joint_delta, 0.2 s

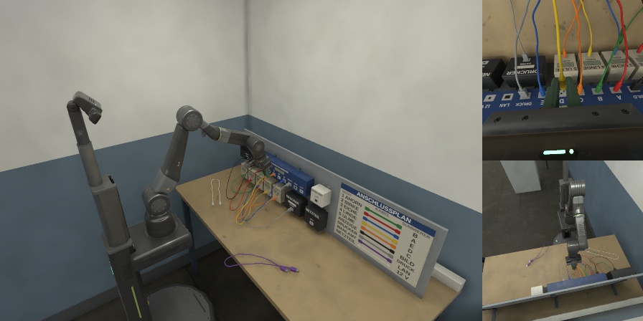R joints 7 36 76 4 47 -9, 660 -124 250, 37 1 -93, 0 100 1, 11. Torso joints 545. Base. Camera -244 -1195 1053, 50 74 -45, 82 -57 -3

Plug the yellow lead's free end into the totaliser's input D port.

R504547467495481516489 B500500500
